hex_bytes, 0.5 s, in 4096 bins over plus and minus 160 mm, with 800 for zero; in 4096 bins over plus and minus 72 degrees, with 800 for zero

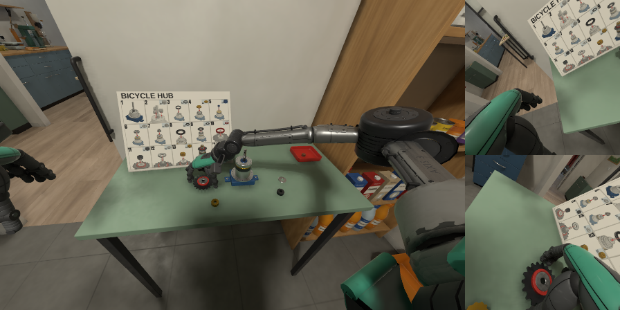R -85 435 397, -1 100 0, -95 -1 30, 84, tips 15 -3 125, 24 96 126, 6 96 125, -10 41 66, -22 39 60. L -354 254 179, 0 100 0, 41 0 -91, 96, tips 15 12 123, 21 -106 124, 4 -106 125, -13 -107 122, -28 -104 102. Base. Camera 448, 3 61 79, 100 -6 0

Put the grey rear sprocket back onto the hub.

7FF8017E78008008004E87FD8878007F378D8017FF772800800800800800800800800800800800800800000800800800800800800800800800800800800800800800800800800
